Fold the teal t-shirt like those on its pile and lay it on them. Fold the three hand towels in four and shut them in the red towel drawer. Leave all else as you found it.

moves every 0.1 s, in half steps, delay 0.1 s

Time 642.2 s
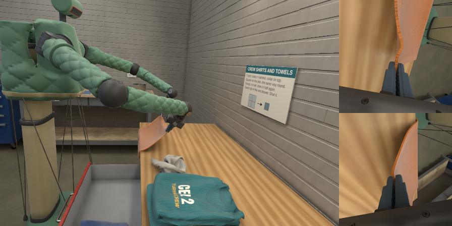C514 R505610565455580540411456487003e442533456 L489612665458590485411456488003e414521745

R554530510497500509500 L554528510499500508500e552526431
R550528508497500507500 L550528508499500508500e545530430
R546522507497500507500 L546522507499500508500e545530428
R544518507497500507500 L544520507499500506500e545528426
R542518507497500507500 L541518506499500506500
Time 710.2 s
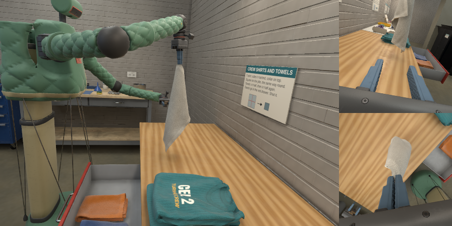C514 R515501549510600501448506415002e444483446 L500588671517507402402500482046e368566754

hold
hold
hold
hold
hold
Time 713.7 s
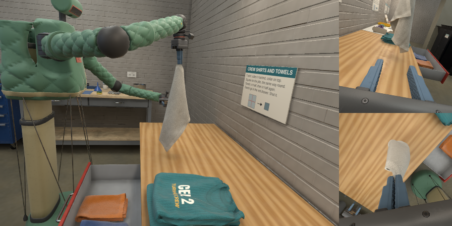C514 R515501549510599502448507415002e444483446 L500588671517507402402500482046e368565754

hold
hold
hold
hold
hold
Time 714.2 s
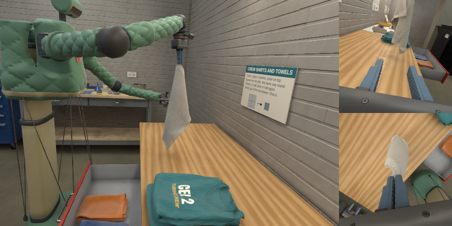C514 R515501549510599502448507415002e444483446 L500588671517507402402500482046e368565754

hold
hold
hold
hold
hold
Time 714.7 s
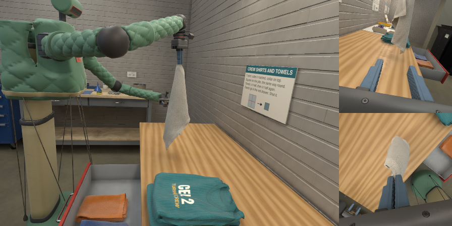C514 R515501549510599502448507415002e444483446 L500588671517507402402500482046e368565754

hold
hold
hold
hold
hold
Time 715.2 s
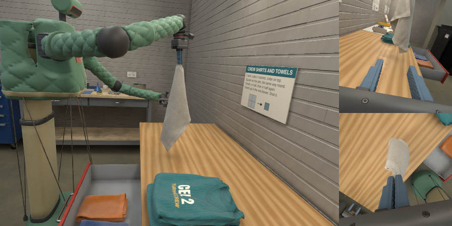C514 R515501549510599502448507415002e444483446 L500588671517507402402500482046e368565754

hold
hold
hold
hold
hold
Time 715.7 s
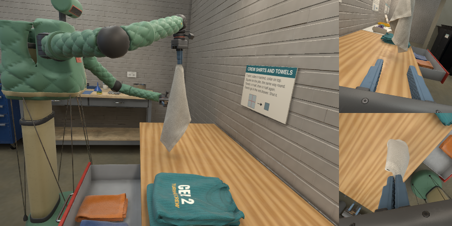C514 R515501549510599502448507415002e444483446 L500588671517507402402500482046e368565754

hold
hold
hold
hold
hold
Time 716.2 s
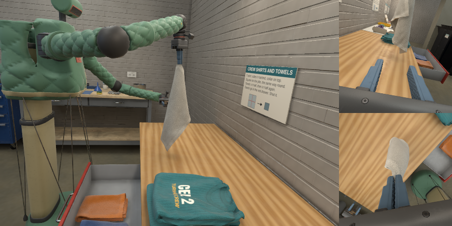C514 R515501549510599502448507415002e444483446 L500588671517507402402500482046e368565754

hold
hold
hold
hold
hold
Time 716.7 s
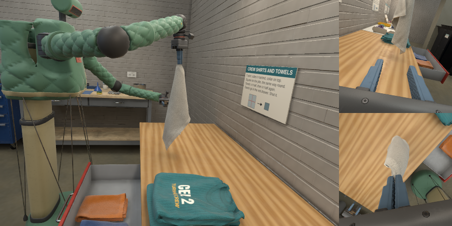C514 R515501549510599502448507415002e444483446 L500588671517507402402500482046e368565754

hold
hold
hold
hold
hold
